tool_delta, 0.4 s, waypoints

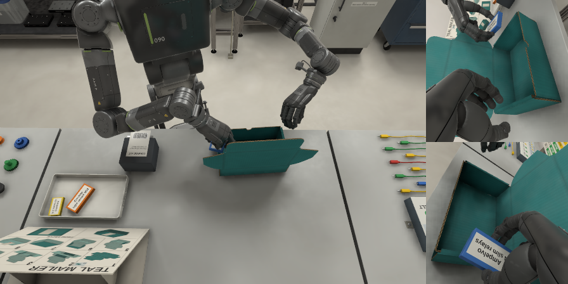R 6 765 457, -1 100 0, 96 1 -28, 44, tips 15 17 124, 24 76 125, 7 76 125, -10 42 56, -22 42 51. L 277 752 530, 9 87 -48, 91 12 40, 30, tips 15 -24 124, 21 -69 125, 4 -69 126, -12 -69 122, -28 -71 109. Base. Camera 1740, -1 86 51, 100 2 0

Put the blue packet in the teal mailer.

R516557505499499501485t501520496i499489498m500490497r500500500l501499500 L500500500500500500499t500500500i500501500r500500500l500500500 B500500500
